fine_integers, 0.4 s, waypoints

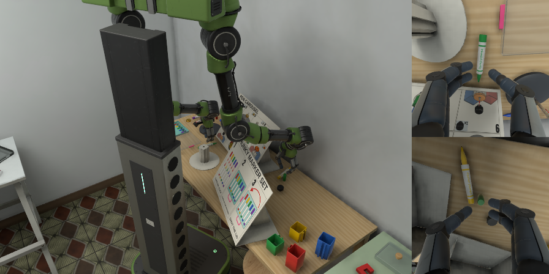R 383 -411 79, -1 0 -100, -19 -98 0, 28, tips 0 -23 145, 12 22 147, -12 22 147. L 427 82 62, 0 0 -100, 54 84 0, 28, tips 0 23 145, 12 -22 146, -12 -22 146. Base. Camera -912 -845 1169, 68 48 -56, 56 -83 -3
38298,-41103,7874,31270,-2962,-91,2839,0,-2349,14527,1151,2221,14661,-1151,2180,14666,42716,8199,6214,-8911,-30102,14,2770,0,2327,14533,1151,-2153,14644,-1152,-2153,14647,0,0,0

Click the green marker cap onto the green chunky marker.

38403,-41067,3790,31300,-2954,74,2815,0,-2335,14519,1152,2227,14656,-1152,2186,14661,42646,8164,1614,-8800,-30205,-49,2800,0,2273,14539,1151,-2217,14700,-1152,-2206,14703,-1,6,3
